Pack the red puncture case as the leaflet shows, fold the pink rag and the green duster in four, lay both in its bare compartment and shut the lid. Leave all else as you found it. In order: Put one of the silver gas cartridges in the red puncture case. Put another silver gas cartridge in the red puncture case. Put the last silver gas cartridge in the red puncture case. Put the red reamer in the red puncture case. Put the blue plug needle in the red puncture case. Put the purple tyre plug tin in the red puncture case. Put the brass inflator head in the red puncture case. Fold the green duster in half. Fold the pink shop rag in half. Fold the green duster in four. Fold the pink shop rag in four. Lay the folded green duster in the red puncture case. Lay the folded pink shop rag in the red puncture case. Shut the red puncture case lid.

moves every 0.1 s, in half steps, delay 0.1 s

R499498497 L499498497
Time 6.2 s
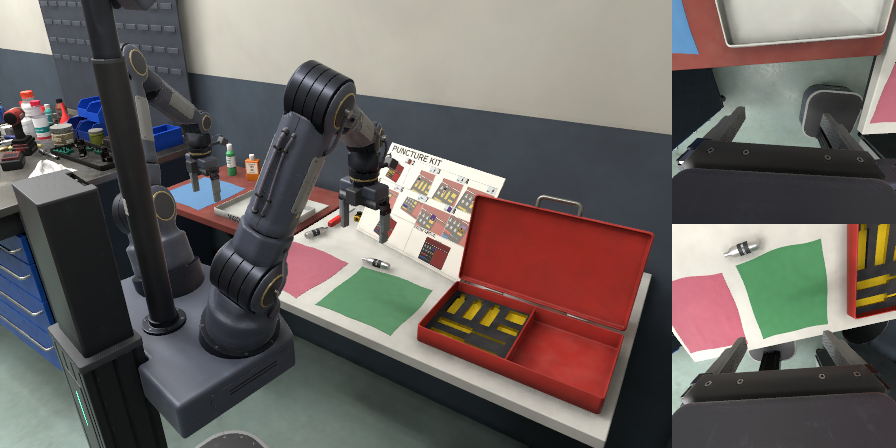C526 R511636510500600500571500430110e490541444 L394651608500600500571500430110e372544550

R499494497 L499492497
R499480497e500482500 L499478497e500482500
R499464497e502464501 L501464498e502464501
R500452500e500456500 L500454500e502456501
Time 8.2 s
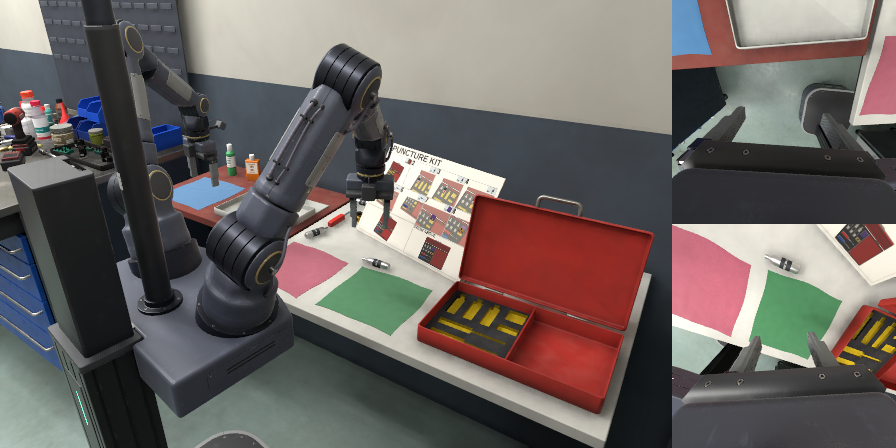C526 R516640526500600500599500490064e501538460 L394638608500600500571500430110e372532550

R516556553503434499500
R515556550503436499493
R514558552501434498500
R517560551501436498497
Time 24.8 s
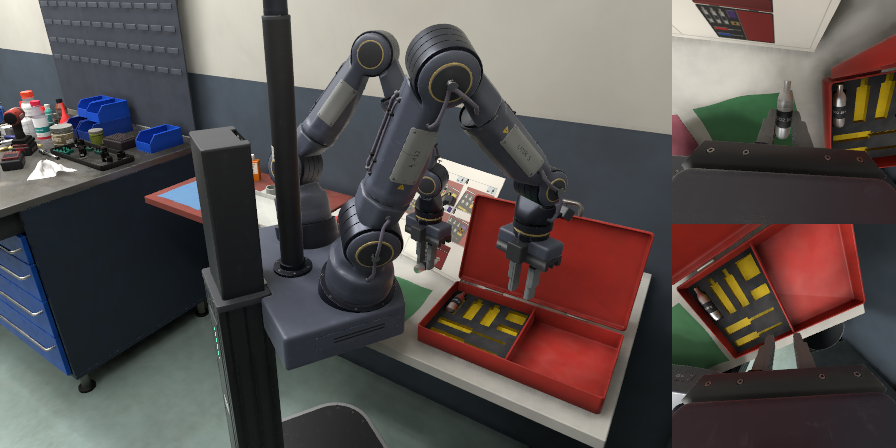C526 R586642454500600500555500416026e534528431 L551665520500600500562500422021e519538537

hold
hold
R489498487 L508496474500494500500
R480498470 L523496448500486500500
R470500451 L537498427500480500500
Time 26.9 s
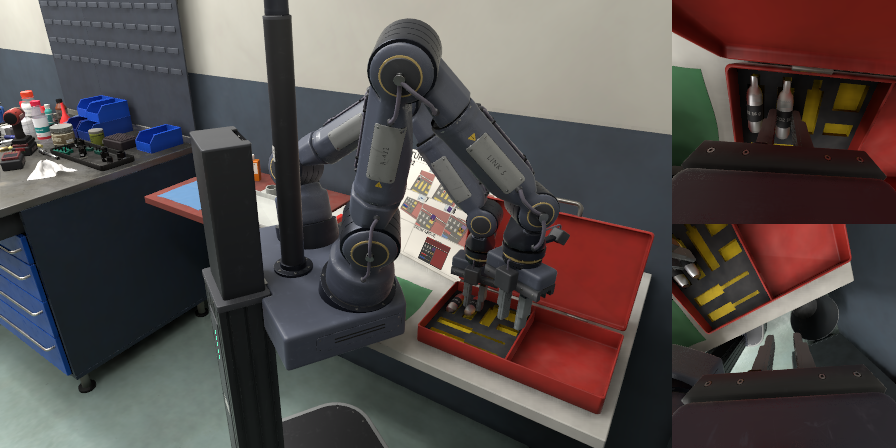C526 R574642432500600500555500416026e520526430 L576678492500600500581500442021e532559515

hold
hold
hold
L497498501501500498510
L497498501501500498506
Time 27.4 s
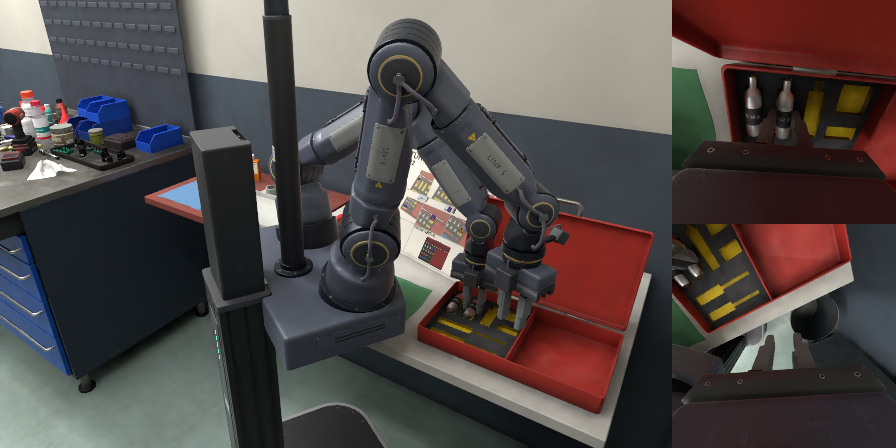C526 R574642432500600500555500416026e520526430 L575679492500600500581500442021e532559514

hold
hold
hold
hold
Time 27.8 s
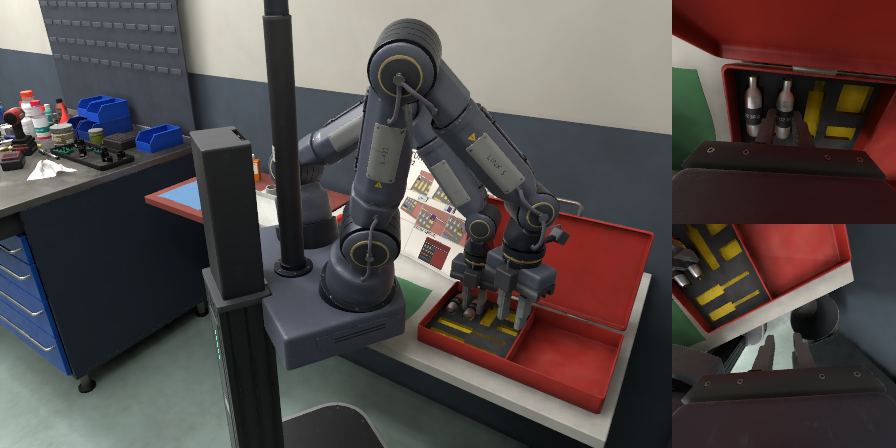C526 R574642432500600500555500416026e520526430 L575679492500600501581500442027e531559514

L497486501
L499464502
L492452509500502500503
L481458526500506500500
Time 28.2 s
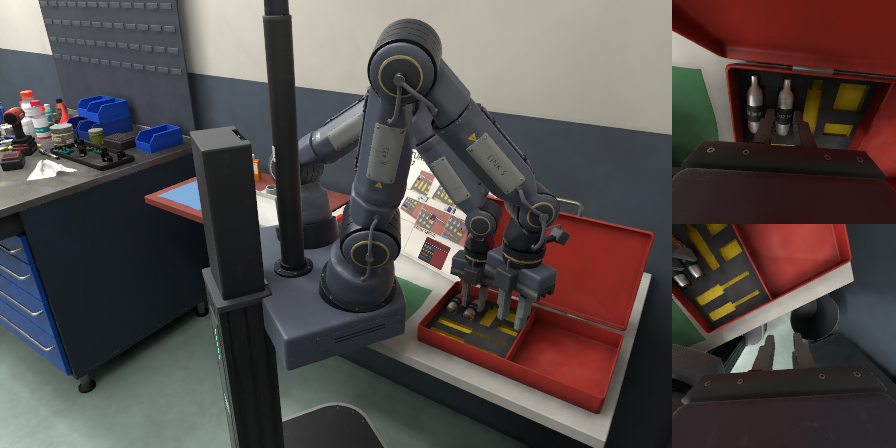C526 R574642432500600500555500416026e520526430 L576674492500600500581500442027e529555516

L466464547498512499512
L452472572500516500500
L443478585500520500521
L438480589499520502500
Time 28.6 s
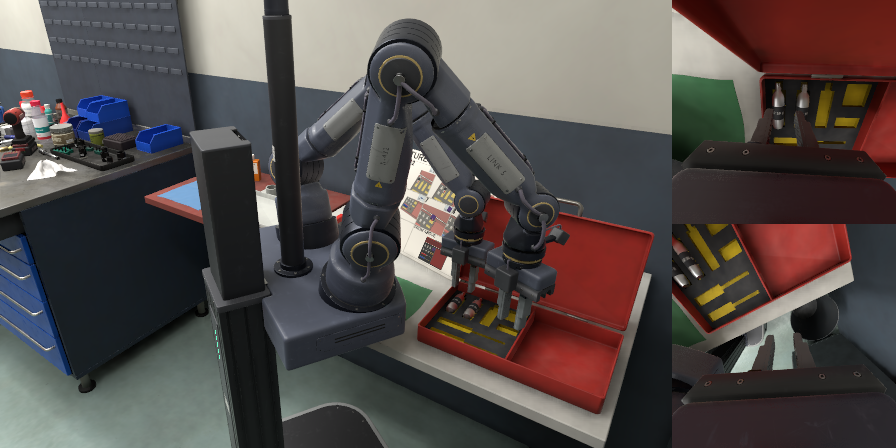C526 R574642432500600500555500416026e520526430 L569668502501600500576500435038e525547523

L438482589501520503508
L440484590502520501500
L440484590500520500509
L441486588500520500500
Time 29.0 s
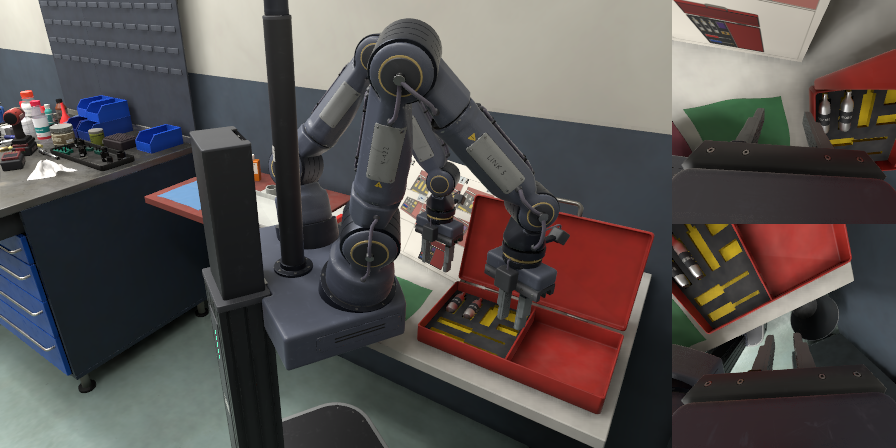C526 R574642432500600500555500416026e520526430 L556664521500600500565500424056e519538538

L440486590500522500508
L441486588502520501500
L441486591502520501507
L443488592500522500500
